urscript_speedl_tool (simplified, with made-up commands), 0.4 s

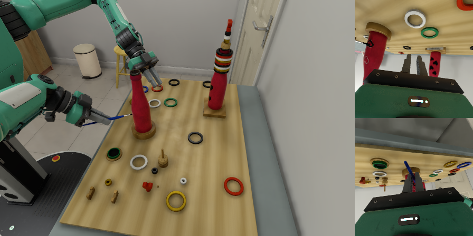R -243 460 476, 66 72 20, -28 -1 96, 8. L -79 422 650, 56 61 -56, 70 1 71, 16. Base. Camera 542, 0 69 73, 100 -1 0

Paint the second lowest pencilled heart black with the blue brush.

right: speedl(in_tool([0.003, -0.022, -0.017, 0.00, 0.00, 0.00]), a=5)
right: rq_move(255)
left: speedl(in_tool([0.000, 0.000, 0.000, 0.00, 0.00, 0.00]), a=5)
left: rq_move(218)
set_base([0.000, 0.000, 0.000])
